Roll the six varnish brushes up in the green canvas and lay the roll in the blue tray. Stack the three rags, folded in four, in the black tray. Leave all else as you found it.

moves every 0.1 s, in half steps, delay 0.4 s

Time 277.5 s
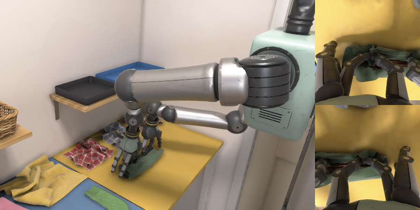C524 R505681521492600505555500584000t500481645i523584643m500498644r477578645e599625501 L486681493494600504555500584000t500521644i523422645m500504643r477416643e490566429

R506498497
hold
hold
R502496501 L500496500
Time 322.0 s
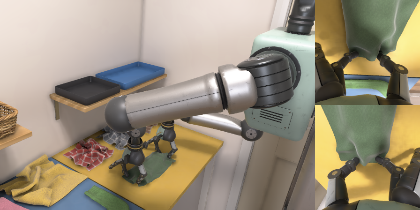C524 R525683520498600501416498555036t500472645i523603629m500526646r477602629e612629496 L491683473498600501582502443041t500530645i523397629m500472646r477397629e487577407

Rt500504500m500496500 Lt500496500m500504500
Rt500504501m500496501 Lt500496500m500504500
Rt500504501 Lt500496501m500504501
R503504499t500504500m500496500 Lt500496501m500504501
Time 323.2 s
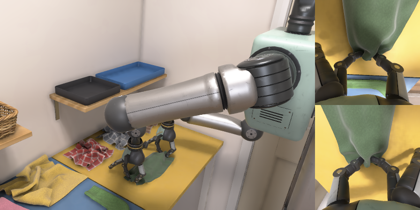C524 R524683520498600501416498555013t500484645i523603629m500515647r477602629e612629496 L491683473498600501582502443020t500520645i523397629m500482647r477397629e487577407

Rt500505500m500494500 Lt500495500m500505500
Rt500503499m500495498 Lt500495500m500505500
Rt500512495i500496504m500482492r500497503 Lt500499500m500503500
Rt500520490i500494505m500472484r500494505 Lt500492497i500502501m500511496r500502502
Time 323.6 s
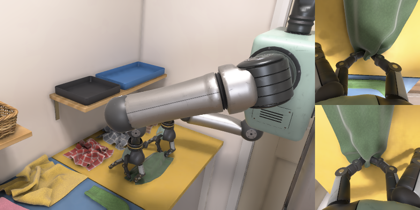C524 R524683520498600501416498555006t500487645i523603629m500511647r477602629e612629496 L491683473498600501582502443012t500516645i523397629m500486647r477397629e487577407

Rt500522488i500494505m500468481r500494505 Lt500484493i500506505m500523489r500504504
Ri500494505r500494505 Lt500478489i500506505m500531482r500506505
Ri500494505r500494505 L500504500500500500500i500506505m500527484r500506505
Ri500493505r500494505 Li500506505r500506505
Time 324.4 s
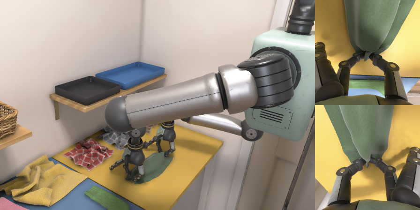C524 R525683520498600501416498555001t500489645i523595636m500508646r477594636e612629496 L491683473498600501582502442001t500511644i523404634m500492645r477403634e487577407

R500504500r500499501 Li500507504r500504503
Ri500497502r500498501 Li500507504r500502501
R500504500i500497502r500497502 L502504501i500507503r500501500
Rr500498501 L501504503r500499499
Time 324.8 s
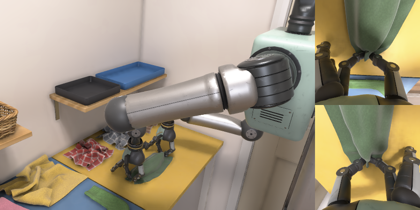C524 R524683519498600501416498555001t500489645i523588641m500508646r477589640e612629496 L491683473498600501582502442001t500511644i523412640m500492645r477410640e487577407

R500504500i500499500r500498501 Lr500502501
Ri500501499 L502504501i500501501r500504502
R500504500i500501499r500498501 L502504501
R498504499i500498501 Lr500503502
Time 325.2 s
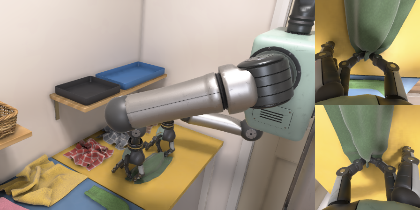C524 R524683519498600501416498555001t500489645i523584643m500508646r477586642e612629496 L491683473498600501582502442001t500511644i523420644m500492645r477413641e487577408

Rr500498501 L504504502r500504502
Lr500503501
R501504498i500498501 Lr500501500
Rr500498501 L502504501r500501500
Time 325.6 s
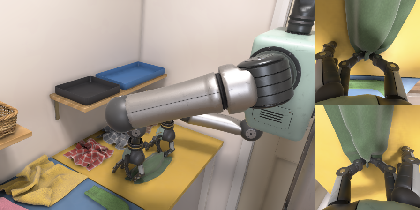C524 R524683519498600501416498555001t500489645i523584643m500508646r477584643e611629496 L491683473498600501582502442001t500511644i523422645m500492645r477417643e487577408

Lr500503501
Ri500499500
hold
Ri500499500r500499500
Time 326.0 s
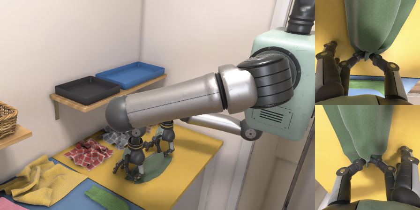C524 R524683519498600501416498555001t500489645i523581644m500508646r477582644e611629496 L491683474498600501582502442001t500511644i523422645m500492645r477420644e487577408

Ri500498501
Rr500499500
Rr500498501
Rr500497501
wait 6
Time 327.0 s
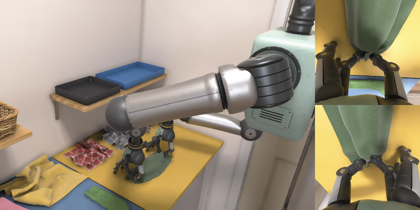C524 R524683519498600501416498555001t500489645i523578645m500508646r477577645e611629496 L491683474498600501582502442001t500511644i523422645m500492645r477422645e487577408

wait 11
R500502500 L502502501
R500500500 L502500501
R500496500 L502496501
R502490501 L502492501
R502486501 L502488501
R501484498 L500484500
R500484500 L500484500
R499482502 L499482502
R498482504 L498482504
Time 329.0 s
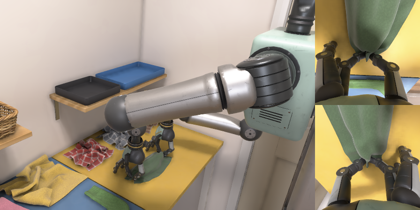C524 R523682519498600501416498555001t500489645i523578645m500508646r477577645e611629496 L491682474498600501582502442000t500511644i523422645m500493645r477422645e486577408

R499484502 L498482504
R499484502 L499482502
R497482501 L499482502
R497482501 L498482504
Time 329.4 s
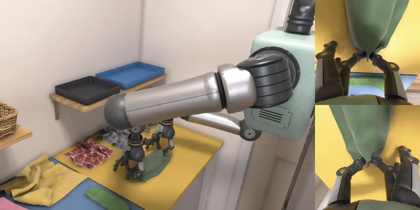C524 R523678520498600501416498555001t500489645i523578645m500508646r477577645e610629495 L490678474498600501582502442000t500511644i523422645m500493645r477422645e486575408

R499484502 L499484502
R499488502 L501488503
R499492502 L502492501
R500494500 L502494501
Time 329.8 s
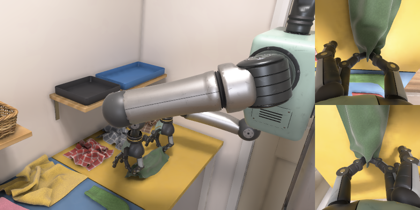C524 R522675520498600501416498555001t500489645i523578645m500508646r477577645e609628495 L490675475498600501582502443000t500511644i523422645m500493645r477422645e485573408

hold
R503498499
hold
hold
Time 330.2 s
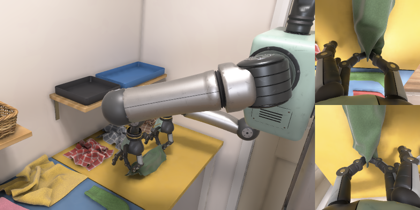C524 R521673521498600501416498555001t500489645i523578645m500508646r477577645e608628495 L489673475498600501582502443000t500511644i523422645m500493645r477422645e485573408

hold
hold
R503500499
hold
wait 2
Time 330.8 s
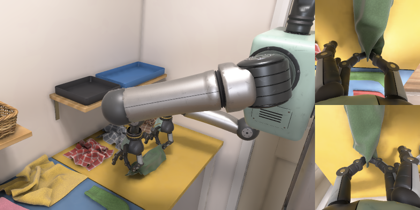C524 R521672520498600501416498555001t500489645i523578645m500508646r477577645e608628495 L489672476498600501582502443000t500511644i523422645m500493645r477422645e485573408

hold
hold
hold
hold
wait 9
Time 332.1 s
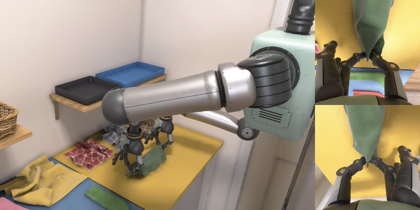C524 R521673520498600501416498555001t500489645i523578645m500508646r477577645e608628495 L489672476498600501582502443000t500511644i523422645m500493645r477422645e485573408

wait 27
R502496501 L503496499
R502492501 L503492499
R503486499 L502486501
R503484499 L503482499
R503482499e487498491 L503482499e495486502
R503480499e486498493 L501482498
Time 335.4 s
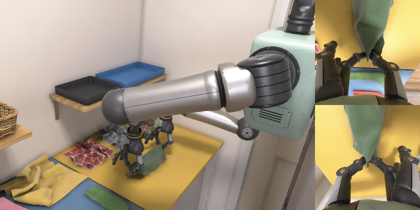C524 R521672521498600501416498555001t500489645i523578645m500508646r477577645e608628495 L489672475498600501582502442000t500511644i523422645m500493645r477422645e485572408

R503480499 L501480498
R502482501 L503480499
R502480501 L504480500
R503478499 L504478500e495480504
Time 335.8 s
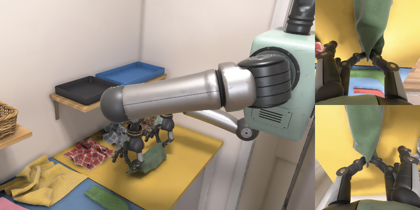C524 R522668520498600501416498555001t500489645i523578645m500508646r477577645e606628493 L489668476498600501582502443000t500511644i523422645m500493645r477422645e484570407

R504478500 L503478499e494472508
R504478502 L502476501e494474506
R504478502 L505476503e497484505
R504478502 L506478501e498488504
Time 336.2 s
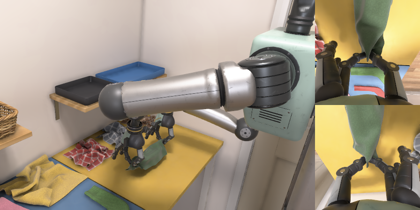C524 R521664520498600501416498555001t500489645i523578645m500508646r477577645e605628493 L490664476498600501582502443000t500511644i523422645m500493645r477422645e483567407

R505478503 L504478500e497484505
R504478502 L504478500e496480503
R503482499e495498509 L504482500e497480505
R503488499e498500512 L503488499e497482505
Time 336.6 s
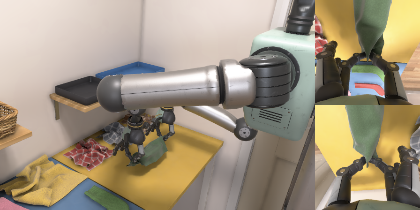C524 R522660521498600501416498555001t500489645i523578645m500508646r477577645e604627492 L490660476498600501582502443000t500511644i523422645m500493645r477422645e482563408

Re497500510 Le500490504
hold
hold
hold
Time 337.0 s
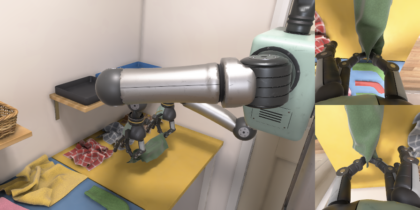C524 R522656521498600501416498555001t500489645i523578645m500508646r477577645e604627493 L490656476498600501582502443000t500511644i523422645m500493645r477422645e481558408

hold
hold
hold
hold
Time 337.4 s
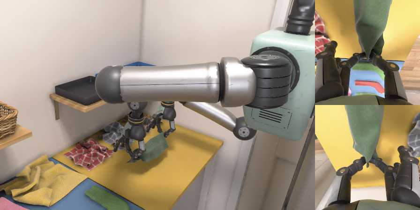C524 R522656521498600501416498555001t500489645i523578645m500508646r477577645e604627493 L490656476498600501582502443000t500511644i523422645m500493645r477422645e481558408

hold
hold
hold
hold
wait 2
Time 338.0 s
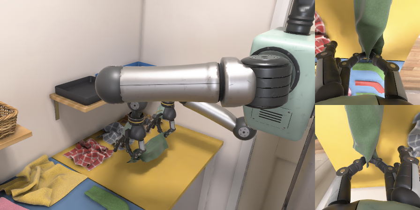C524 R522656521498600501416498555001t500489645i523578645m500508646r477577645e604627493 L490656476498600501582502443000t500511644i523422645m500493645r477422645e481558408

hold
L502496501
R502494501501500503500 L504494502502500501500
R502490505503500504500 L503490504506500501500
R502484510505500507500 L502484505512500504500
R501478512510500512500 L502476510515500506500
R501470514512500515500 L504468514519500508500
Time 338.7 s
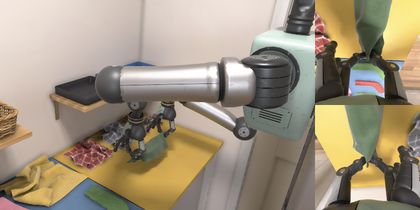C524 R522656521498600502416497555001t500489645i523578645m500508646r477577645e604627493 L490656476498600501582502443000t500511644i523422645m500493645r477422645e481558408

R501464519515498519500 L503464515523500508500
R501460523517498523500 L503458520527500510500
R499456527519500524500 L502454522530500511500
R499452527517500523500 L503452524530498511500
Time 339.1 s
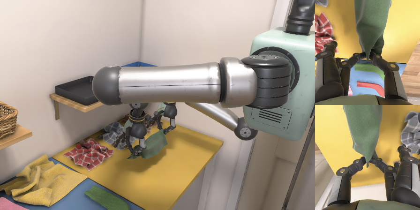C524 R522652524490599508417487554001t500490645i523578645m500508646r477577645e607628495 L490651479494599512581512443000t500511644i523422645m500493645r477422645e480557402

R501450528518500521500 L503450524528498511500
R501450528517498520500 L504450527525500509500e501492473
R502450530515498519500 L505450530523500508500e500490479
R504450531512500515500 L505448530521498507500e500490487
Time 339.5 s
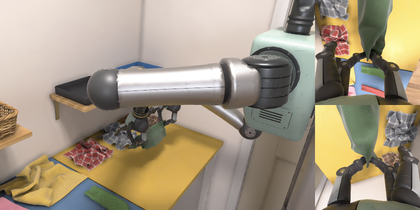C524 R521642530473594521421466551001t500490645i523578645m500508646r477577645e614629501 L490642484486593533580530448000t500511644i523422645m500493645r477422645e480556392

R503446533512500515500 L504446531520498509500
R504446531512498515500 L504446531519498508500
R504448531510498515500 L505446530519496508500
R504448531511500513500 L504446531519496508500
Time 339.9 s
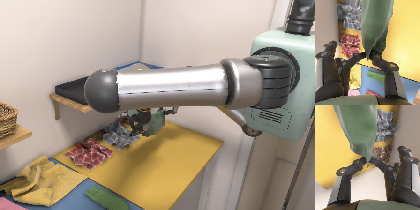C524 R520631537460586531426450545001t500490645i523578645m500508646r477577645e618629507 L491631491480585548578543455000t500510644i523422645m500492645r477422645e480554387

R504446531513500514500 L504446531517498507500
R505446532511500513500 L505446534515498506500
R505448532508500511500 L505448534515498506500e501484516
R505446534508500511500 L506446535513498505500
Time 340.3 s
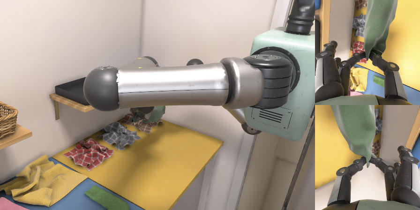C524 R520620544451579537432439540001t500490644i523578645m500508646r477577645e618628510 L491619498474576559576554464000t500510644i523422645m500492645r477422645e479552387

R505448534507498508500 L506446535512498504500
R506448535506498506500 L506448535508498502500
R506448535504500505500 L505448537506498501500
R506450535504502505500 L505450537506498501500
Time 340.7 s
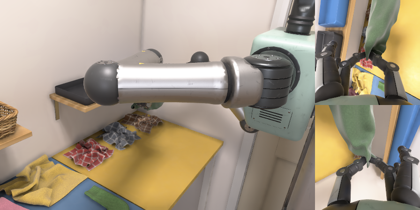C524 R520609551445572542437431536001t500490644i523578645m500508646r477577645e617628512 L491609505471569566575560470000t500510644i523422645m500492645r477422645e479550389

R505450537504500505500 L505450537506498501500e499472536
R505450537 L507450538504498500500
R504454536504500502500 L503450538504498502500
R498458538 L500456538504496502500
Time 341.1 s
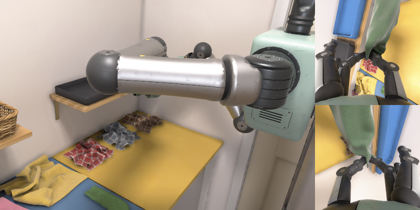C524 R521597560441568544440427532001t500490644i523578645m500509646r477577645e607626509 L491597514469564570574563476000t500510644i523422645m500492645r477422645e479545397

R495464540504500502500 L495466540504496502500
R487470545 L487470545504494502500
R482478547 L483478545502494501500
R476484549500502500500 L477486547502494501500
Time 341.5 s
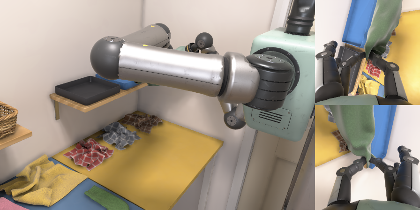C524 R521587568440566546441425530001t500490644i523578645m500509646r477577645e596622510 L491587523467562571574564479000t500510644i523422645m500492645r477422645e480539406

R474490549498502499500 L474490549499492502500
R471494550 L471494550499492502500e513514552
R470494552499500497500 L468494551501492503500e513532548
R468496551 L468498548499492502500e514534550
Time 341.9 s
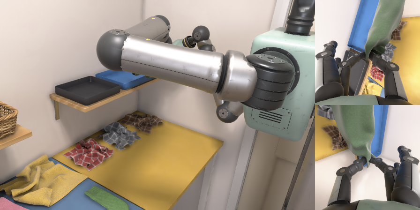C524 R516582579440565546442425530001t500490644i523578645m500509646r477577645e588617516 L487582533464561570575564483000t500510644i523422645m500492645r477422645e482537415

R467498546 L468498547499492502500
R467502546498500499500 L465502545498494504500
R466502543499500497500 L464504542498494504500
R461508540499500497500 L462508538496496503500
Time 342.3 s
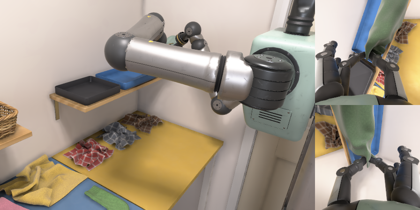C524 R509582591441567545440426531001t500490644i523578645m500509646r477577645e583611522 L480581545459562567575565486000t500510644i523422645m500492645r477422645e485541426

R460512538 L460512538496498503500
R463512532500500500500 L461512531496500503500
R466512525498502499500 L465512524496500500500
R472510519 L472510519497500501500e519492528
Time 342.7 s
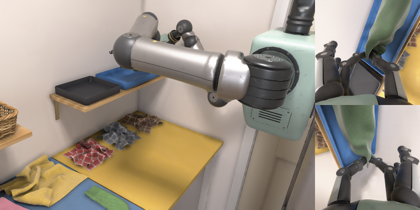C524 R501583601443569545438428532001t500490644i523578645m500509646r477577645e580605530 L471583555455563564574566488000t500510644i523422645m500492645r477422645e489542435

R479506514501500498500 L479508514497500501500e518492525
R486502509 L486504506e511502517
R491500504 L492502502499500502500
R496500500
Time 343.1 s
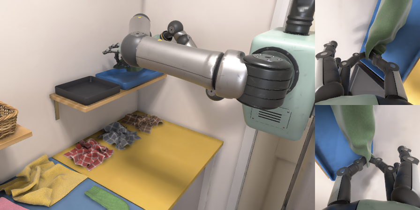C524 R493587608444570544438429534001t500490644i523578645m500509646r477577645e579601534 L463587562455565561574566485000t500510644i523422645m500492645r477422645e494541442

L499498497500500500500
hold
hold
hold
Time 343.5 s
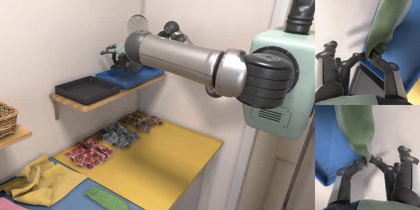C524 R490588610444570544437429533001t500490644i523578645m500509646r477577645e579599536 L461588564454565561573566484000t500510644i523422645m500492645r477422645e495541444

hold
R501496494 L501496494
R500496491
L501496494
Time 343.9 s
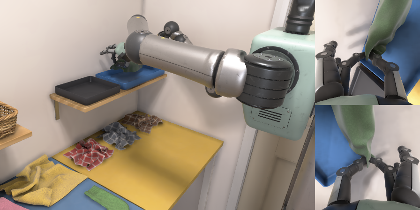C524 R490588610444570544437429533001t500490644i523578645m500509646r477577645e579599536 L460588564455565560574566484000t500510644i523422645m500492645r477422645e495541444

hold
hold
hold
hold
